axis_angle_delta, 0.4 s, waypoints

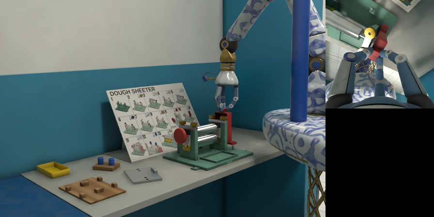R 289 270 179, -3 7 -100, 49 -87 -8, 12, tips 0 -26 150, 8 3 147, -6 4 146. Base. Camera -1122 774 407, 97 -17 -15, -18 -98 -3

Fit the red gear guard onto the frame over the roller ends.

position: 0.0 0.0 -0.2; rotation: 0.01 -0.02 -1.00 0.5; gripper: 0.0; thumb: 0.0 1.0 -0.3; index: -0.2 -0.5 -0.3; middle: 0.3 -0.7 -0.3
base: 0.0 0.0 0.0
